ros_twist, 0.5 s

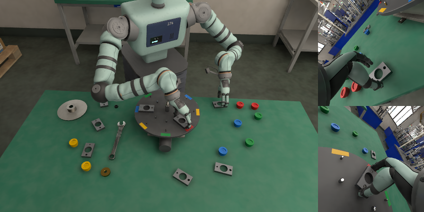R 522 -121 97, 1 0 -100, 97 24 1, 69, tips 12 0 105, 18 81 107, 4 81 105. L 450 159 35, 0 0 -100, -94 34 0, 55, tips 13 -5 105, 18 -73 106, 4 -73 105. Base. Camera 1055 -495 822, -64 32 -70, 45 89 -1

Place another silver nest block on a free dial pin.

right_twist: {linear: {x: 0.037, y: -0.021, z: 0.048}, angular: {x: -0.01, y: 0.01, z: 0.06}}
right_gripper: {position: 0.081}
right_thumb: {thumb_x: 0.000, thumb_y: -0.012, thumb_z: -0.002}
right_index: {index_x: 0.000, index_y: 0.012, index_z: -0.004}
right_middle: {middle_x: 0.000, middle_y: 0.009, middle_z: 0.000}
left_twist: {linear: {x: 0.000, y: 0.000, z: 0.000}, angular: {x: 0.00, y: 0.00, z: 0.00}}
left_gripper: {position: 0.056}
left_thumb: {thumb_x: 0.000, thumb_y: 0.000, thumb_z: 0.000}
left_index: {index_x: 0.000, index_y: 0.000, index_z: 0.000}
left_middle: {middle_x: 0.000, middle_y: 0.000, middle_z: 0.000}
cmd_vel: {linear: {x: 0.000, y: 0.000}, angular: {z: 0.000}}
